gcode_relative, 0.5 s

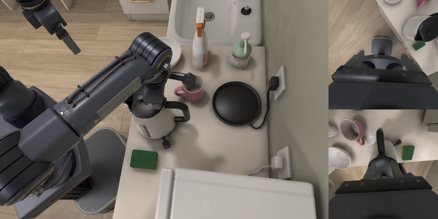R 483 -261 236, -7 7 -100, -71 -70 0, 44. L 377 2 368, 0 0 -100, 0 -100 0, 110. Camera 392 -547 840, 12 37 -92, 79 -60 -14

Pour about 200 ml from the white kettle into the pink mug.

T1 G91 G1 X18.0 Y-20.0 Z-69.7 A2.5 B2.8 C0.1 S44.2
T2 G91 G1 X-0.5 Y-0.4 Z0.1
